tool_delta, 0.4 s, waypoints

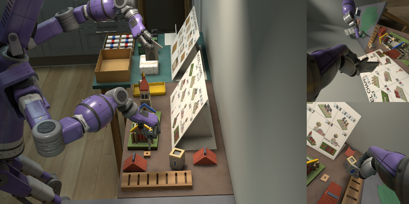R -78 988 1205, 2 100 0, 100 -2 -3, 1, tips 15 37 124, 22 53 126, 6 53 125, -9 34 66. L -64 785 1576, 64 77 -4, 6 -1 100, 1, tips 16 -38 124, 23 -54 125, 9 -54 125, -9 -34 65. Base. Camera 1166, -4 57 82, 100 7 0

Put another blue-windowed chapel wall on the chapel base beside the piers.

R638459464500499502499t504526488i498486494m499488494r500500500 L500500500500500500499t503473487i498513494m496513493r500500500
